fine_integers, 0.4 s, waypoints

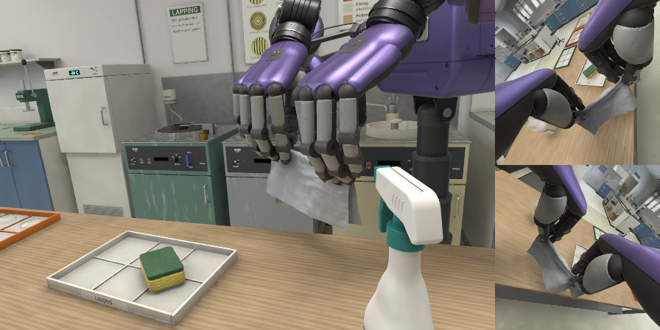R 664 433 195, 0 2 -100, 69 73 1, 0, tips 26 70 218, 37 92 221, 7 86 219, -22 88 213, -48 92 191. L 607 591 194, 0 0 -100, -97 -24 0, 0, tips 26 -72 218, 37 -94 220, 7 -89 220, -22 -88 213, -49 -92 191. Camera 825 1170 373, -10 -96 -26, -99 13 -7
66374,43315,19538,-11575,-29098,-302,0,2608,6963,21803,3703,9161,22063,724,8625,21865,-2153,8804,21304,-4850,9187,19140,60723,59110,19354,24761,-19335,-75,0,2625,-7213,21752,3715,-9404,22023,726,-8866,21952,-2171,-8828,21258,-4861,-9204,19132

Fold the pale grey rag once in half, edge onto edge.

66383,43299,19546,-11571,-29100,-302,0,3110,10985,20139,3451,6707,21052,801,7705,21405,-2154,8877,21305,-4850,9182,19141,60710,59184,19364,24771,-19325,-85,0,3075,-10980,20119,3492,-7162,21122,807,-7825,21449,-2171,-8846,21257,-4858,-9199,19133
